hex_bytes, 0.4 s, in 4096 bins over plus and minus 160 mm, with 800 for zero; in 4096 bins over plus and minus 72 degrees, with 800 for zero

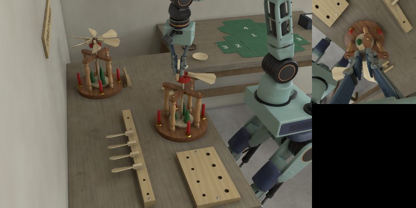R 78 587 1048, 2 99 12, -96 -1 27, 11. Base. Camera 900, 0 58 82, 100 1 0

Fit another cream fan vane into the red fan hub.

3A975686785E7FAAAEFF7800800800
